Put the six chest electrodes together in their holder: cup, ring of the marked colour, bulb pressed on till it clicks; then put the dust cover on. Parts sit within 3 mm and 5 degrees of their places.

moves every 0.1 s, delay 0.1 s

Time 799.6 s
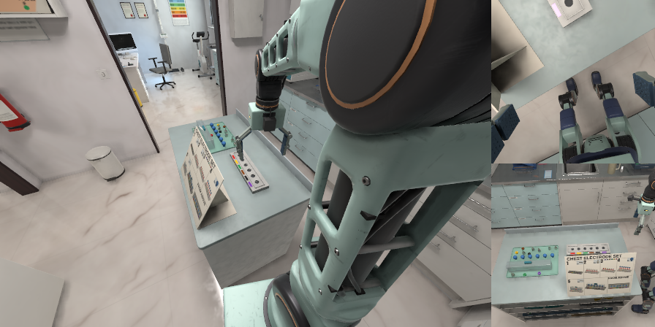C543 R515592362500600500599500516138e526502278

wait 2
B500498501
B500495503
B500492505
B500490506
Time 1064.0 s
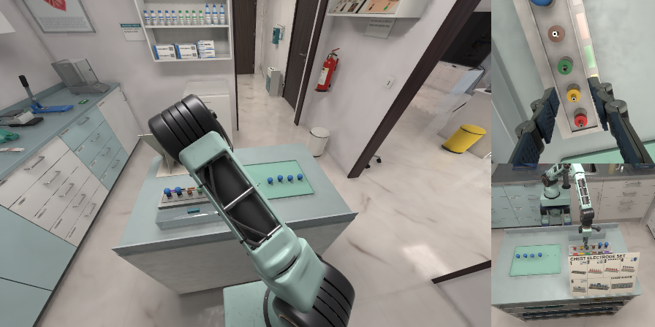C543 R450648383500600500484500599042e478536312

R552503512e518493510
R553504512e518495510
R553503512e520496511
R554503512e521497512
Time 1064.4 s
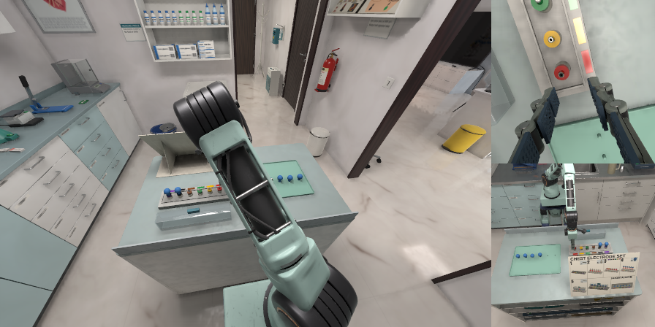C543 R473650388500600500484500599042e487532316

R553504512
R552504512
R552504512
R553504512
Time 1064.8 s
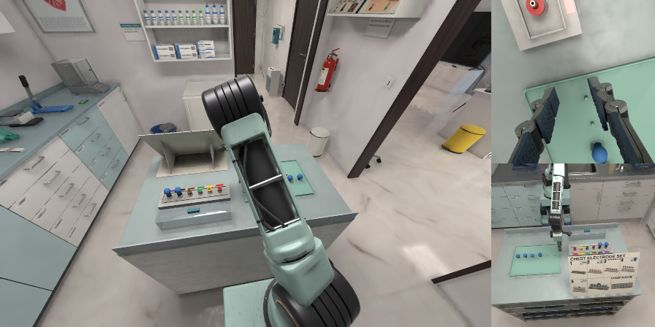C543 R496652394500600500484500599042e497531322

R553504512e522505514
R553505511e521507514
R552505511e523508515
R544506510e521508513
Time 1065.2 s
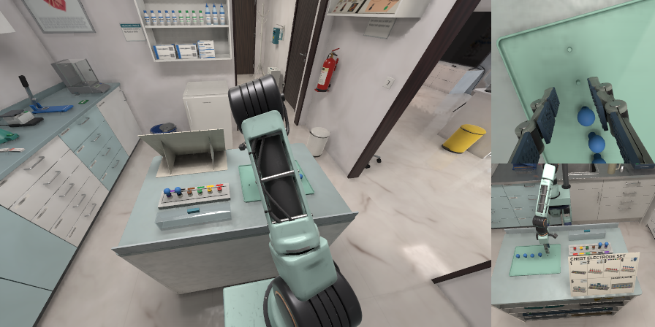C543 R519654399500600500484500599042e507533328

R530508507e515507510
R516506504e508505506
Re502502502
hold
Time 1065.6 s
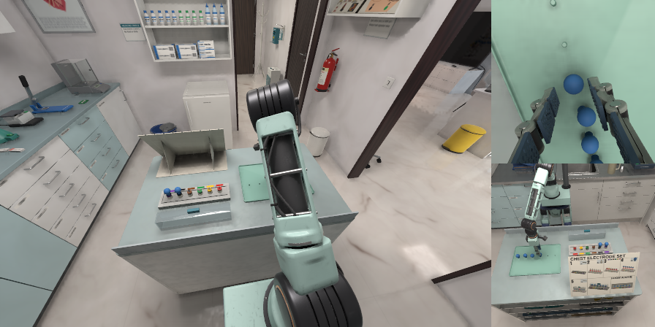C543 R533656402500600500484500599042e515536333

hold
R500513500
R500525500
R500528500
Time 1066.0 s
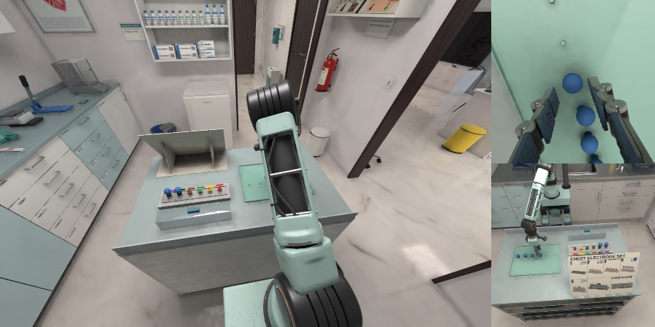C543 R533658403500600500484500599042e514537334

R500522500
R500512500
hold
hold
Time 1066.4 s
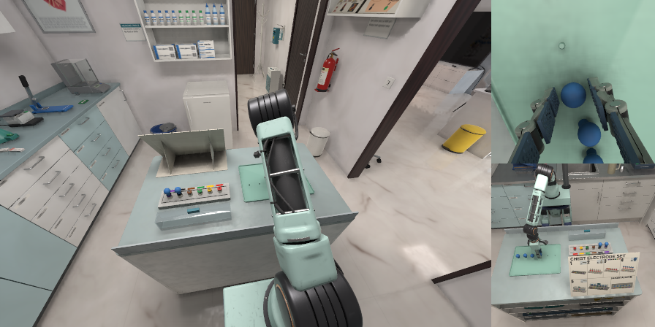C543 R533668402501600500484500599042e515542337

R500499500500500500480
hold
hold
hold
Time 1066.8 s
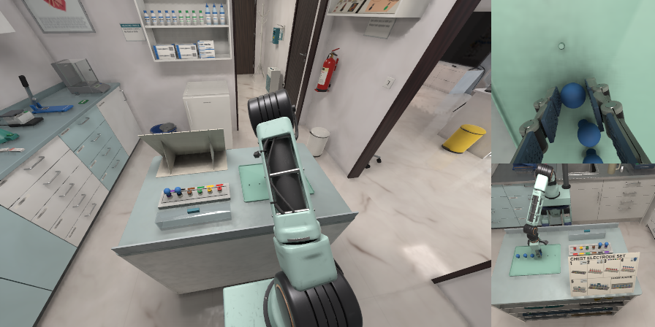C543 R533668402500600500484500599030e515542337

hold
hold
R500498500500500500490
R500489500
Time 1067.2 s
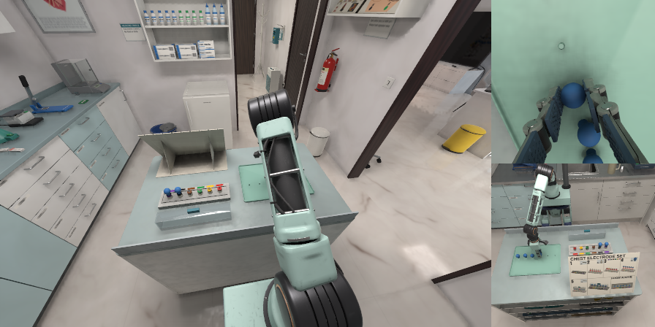C543 R533668402501600500484500599029e515542337

R497480499
R484479496e489487489
R468483492e480488486
R456487490e476489485
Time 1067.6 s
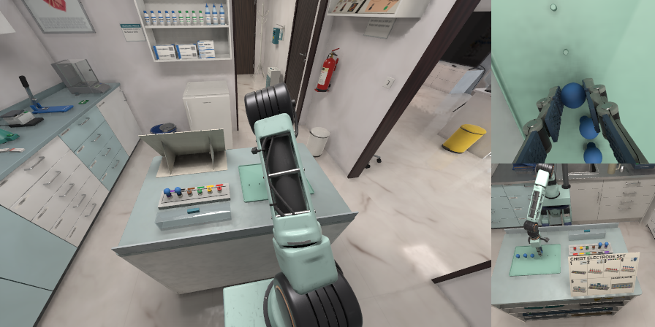C543 R528660401500600500484500599029e513538334

R450489489e475491484
R448491488e474493484
R447492488e475494484
R447492488e477495484
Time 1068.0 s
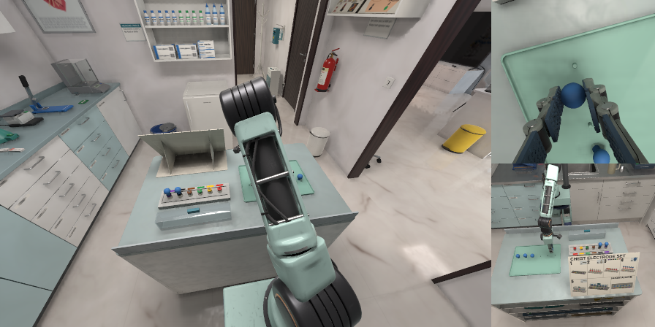C543 R507656396501600500484500599029e502534327

R447491488e478496484
R447491488e479498484
R448492488e479499485
R447492487e479501486
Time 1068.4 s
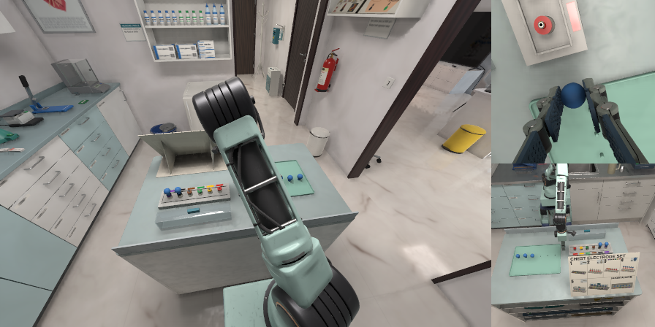C543 R484652391501600500484500599029e492532320

R447492488e480502486
R447492488e480504487
R447492488e481505488
R447492488e481507489
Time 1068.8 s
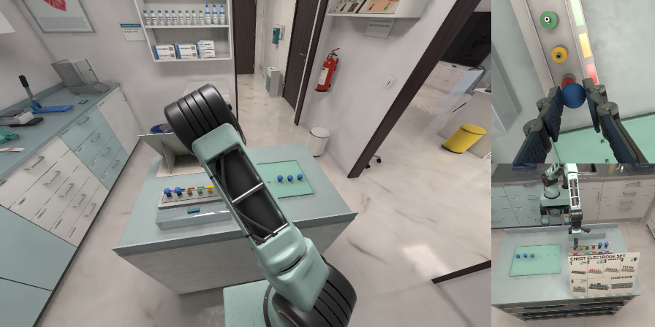C543 R461648385501600500484500599029e483533314

R447492488e481509490
R447493488e481511491
R450495489
R462501491
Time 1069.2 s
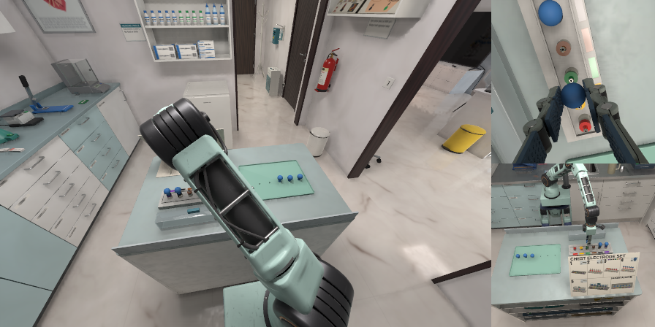C543 R438645379501600500484500599029e474537309

R475505494
R489504498
R497501499
hold
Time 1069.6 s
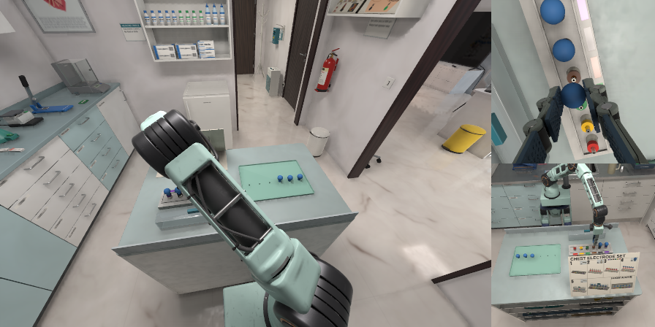C543 R429646377501600500484500599029e470542308

hold
R500508501
R501515501
R501517501
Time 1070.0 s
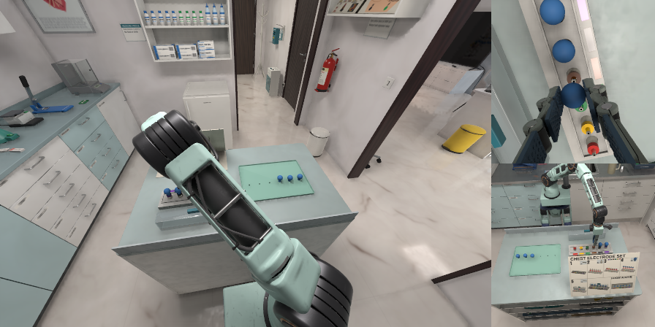C543 R429648377500600500484500599029e470542309

R500514500
R500511500
R500508500
R500507500
